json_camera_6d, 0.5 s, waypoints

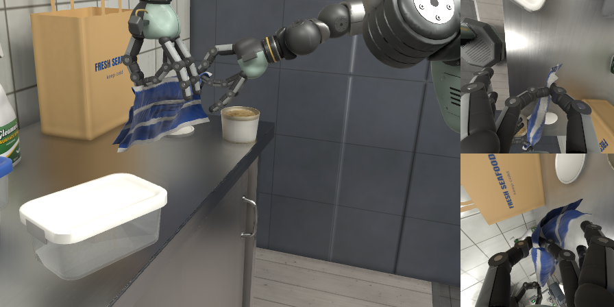R -57 -178 1177, -92 32 22, 35 93 9, 0, tips 0 -13 145, 23 77 145, 0 3 146, -23 78 145. L -143 -129 955, -7 93 36, -95 -17 26, 0, tips 0 26 148, 23 -78 145, 0 13 136, -23 -78 145. Camera 423, 3 -94 -35
{"right": {"position": [-0.057, -0.178, 1.177], "rotation": [0.177, -0.163, 0.971, 0.346, 0.934, 0.093], "gripper": 0.000, "thumb": [0.000, -0.013, 0.145], "index": [0.023, 0.077, 0.145], "middle": [0.000, 0.003, 0.146], "ring": [-0.023, 0.078, 0.145]}, "left": {"position": [-0.143, -0.129, 0.955], "rotation": [-0.302, 0.320, -0.898, -0.950, -0.175, 0.257], "gripper": 0.000, "thumb": [0.000, 0.026, 0.148], "index": [0.023, -0.078, 0.145], "middle": [0.000, 0.013, 0.136], "ring": [-0.023, -0.078, 0.145]}}

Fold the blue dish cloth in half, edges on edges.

{"right": {"position": [-0.095, -0.161, 1.195], "rotation": [0.178, -0.163, 0.970, 0.328, 0.940, 0.098], "gripper": 0.000, "thumb": [0.000, 0.018, 0.126], "index": [0.023, 0.077, 0.145], "middle": [0.000, -0.039, 0.113], "ring": [-0.023, 0.077, 0.145]}, "left": {"position": [-0.180, -0.111, 0.972], "rotation": [-0.302, 0.315, -0.900, -0.941, -0.250, 0.229], "gripper": 0.000, "thumb": [0.000, -0.016, 0.126], "index": [0.023, -0.077, 0.146], "middle": [0.000, 0.036, 0.119], "ring": [-0.023, -0.077, 0.146]}}
